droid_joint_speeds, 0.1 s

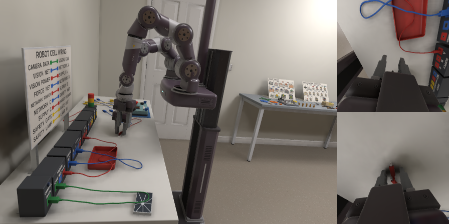R joints -36 51 37 79 1 11 -31, 365 31 816, 0 1 -100, 92 -40 0, 36. L joints 6 20 41 111 -1 9 65, 343 218 940, 0 0 -100, 94 -35 0, 36. Torso joints 807. Base. Camera 305 1198 1322, -16 -94 -29, -98 14 12

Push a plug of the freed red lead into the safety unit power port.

[0.00, 0.01, -0.01, -0.01, 0.00, 0.02, 0.00, 1.00, 0.00, 0.00, 0.00, 0.00, 0.00, 0.00, 0.00, 0.62, 0.000, 0.000, 0.000, 0.00]
